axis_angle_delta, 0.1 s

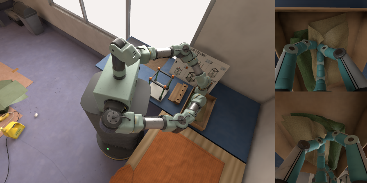R 585 146 841, 21 13 -97, -63 77 -3, 9, tips 0 4 144, 15 9 145, -14 8 144. L 642 297 843, 27 3 -96, 95 16 27, 7, tips 0 -1 146, 14 -10 145, -14 -10 145. Base. Camera 173 -427 1875, -5 53 -85, 97 21 7

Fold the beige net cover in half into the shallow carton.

right position: 0.3 0.5 -0.1; rotation: 0.69 0.72 0.05 0.5; gripper: 0.7; thumb: 0.0 0.2 -0.1; index: -0.4 -0.3 -0.2; middle: 0.1 0.0 -0.1
left position: 0.2 0.5 -0.1; rotation: 1.00 -0.05 0.05 0.6; gripper: 0.4; thumb: 0.0 -0.5 -0.3; index: -0.5 0.5 -0.3; middle: 0.3 0.3 -0.2
